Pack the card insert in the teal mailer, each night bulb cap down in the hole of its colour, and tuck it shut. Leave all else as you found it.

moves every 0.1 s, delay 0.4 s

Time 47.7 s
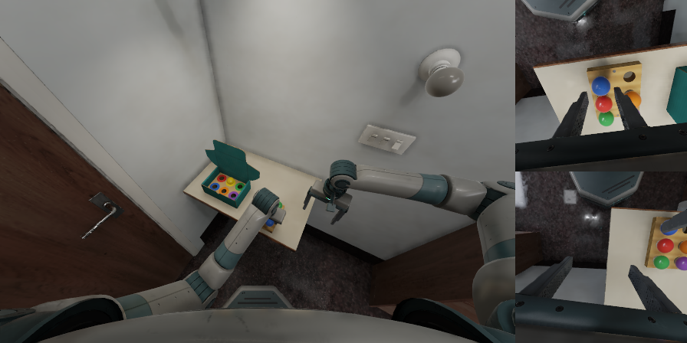C551 R562666330500600500417500555110e639585296 L513686334512597521412500547050e453652261 E500550

hold
hold
L499499499500500500489
hold
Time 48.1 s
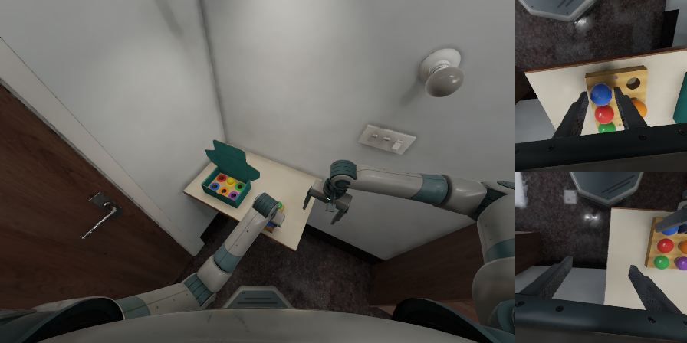C551 R563666330500600500417500555110e639585296 L513694334512597521412500547050e452653259 E500550

hold
hold
L499497499
L499487499
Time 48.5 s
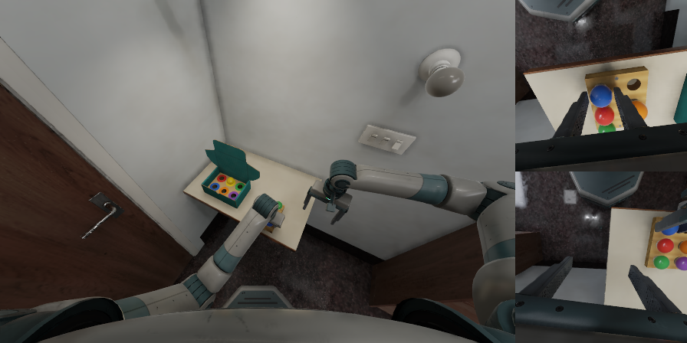C551 R563666330500600500417500555110e639585296 L513694334512597521412500547041e452653259 E500550

L499474500
L500458500
L498447501
L491443505
L482447511e492490537
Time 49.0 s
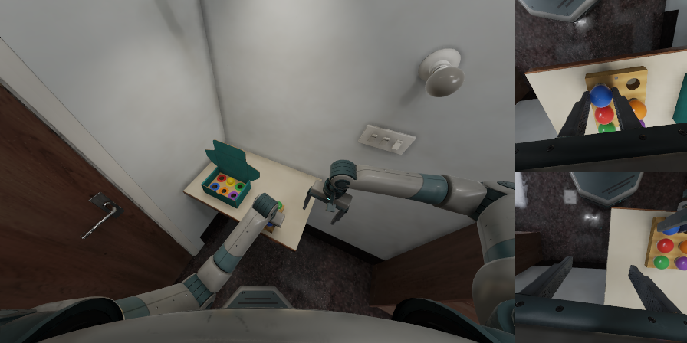C551 R563666330500600500417500555110e639585296 L513691334512597521412500547041e453653259 E500550

L467463521e473489542
L455480530e462490538
L446493536
L445497538
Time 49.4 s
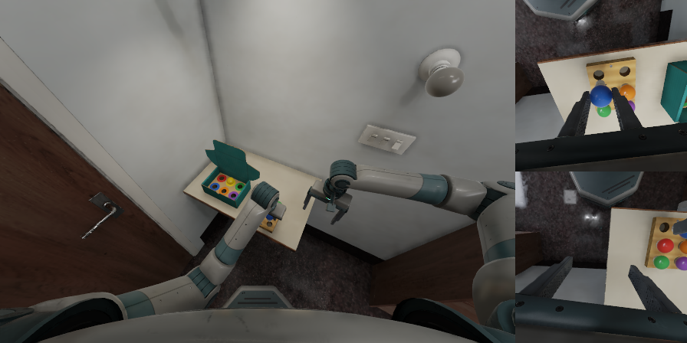C551 R562666330500600500417500555110e639585296 L512675335512597521412500547041e455651264 E500550

L444499538
L445499538
L444499538
L444499538
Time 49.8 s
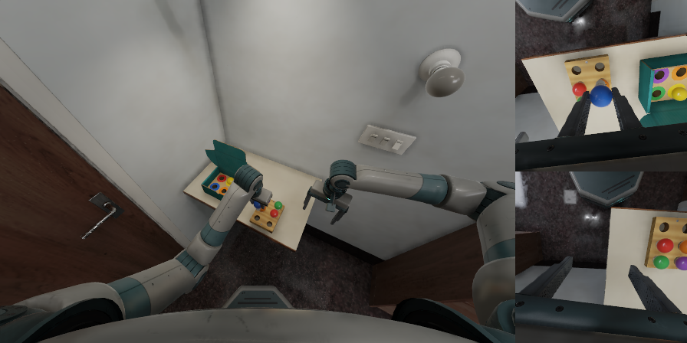C551 R563666330500600500417500555110e639585296 L495668347512597521412500547041e442648277 E500550

L444499538
L444499538
L444499537
L444499538
